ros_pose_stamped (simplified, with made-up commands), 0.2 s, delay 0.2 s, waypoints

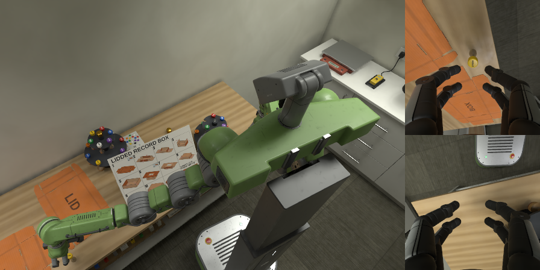R 373 -264 133, 0 0 -100, 0 100 0, 46, tips 18 -31 146, 18 31 147, -18 31 147, -18 -31 147. L 204 816 109, 4 20 -98, -98 20 0, 43, tips 19 29 147, 18 -29 146, -18 -28 146, -18 28 147. Base. Camera -310 485 1324, 53 -31 -79, -45 -89 4
right_pose: {position: {x: 0.3729, y: -0.2643, z: 0.1333}, orientation: {x: 0.000, y: -1.000, z: 0.000, w: 0.001}}
right_gripper: {position: 0.0457}
right_thumb: {thumb_x: 0.0184, thumb_y: -0.0307, thumb_z: 0.1463}
right_index: {index_x: 0.0184, index_y: 0.0310, index_z: 0.1465}
right_middle: {middle_x: -0.0184, middle_y: 0.0310, middle_z: 0.1465}
right_ring: {ring_x: -0.0184, ring_y: -0.0310, ring_z: 0.1465}
left_pose: {position: {x: 0.2042, y: 0.8158, z: 0.1086}, orientation: {x: -0.629, y: 0.771, z: 0.064, w: 0.079}}
left_gripper: {position: 0.0425}
left_thumb: {thumb_x: 0.0189, thumb_y: 0.0294, thumb_z: 0.1468}
left_index: {index_x: 0.0184, index_y: -0.0291, index_z: 0.1462}
left_middle: {middle_x: -0.0184, middle_y: -0.0281, middle_z: 0.1461}
left_ring: {ring_x: -0.0184, ring_y: 0.0284, ring_z: 0.1466}
base: {forward: 0.0000, left: 0.0000, turn_left: 0.000}

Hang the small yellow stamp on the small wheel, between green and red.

right_pose: {position: {x: 0.3729, y: -0.2642, z: 0.1333}, orientation: {x: 0.000, y: -1.000, z: 0.000, w: 0.000}}
right_gripper: {position: 0.0461}
right_thumb: {thumb_x: 0.0184, thumb_y: -0.0305, thumb_z: 0.1468}
right_index: {index_x: 0.0184, index_y: 0.0305, index_z: 0.1468}
right_middle: {middle_x: -0.0184, middle_y: 0.0305, middle_z: 0.1468}
right_ring: {ring_x: -0.0184, ring_y: -0.0305, ring_z: 0.1468}
left_pose: {position: {x: 0.2053, y: 0.8170, z: 0.1030}, orientation: {x: -0.629, y: 0.771, z: 0.065, w: 0.080}}
left_gripper: {position: 0.0405}
left_thumb: {thumb_x: 0.0184, thumb_y: 0.0274, thumb_z: 0.1469}
left_index: {index_x: 0.0184, index_y: -0.0272, index_z: 0.1467}
left_middle: {middle_x: -0.0184, middle_y: -0.0267, middle_z: 0.1467}
left_ring: {ring_x: -0.0184, ring_y: 0.0271, ring_z: 0.1467}
base: {forward: 0.0000, left: 0.0002, turn_left: 0.000}
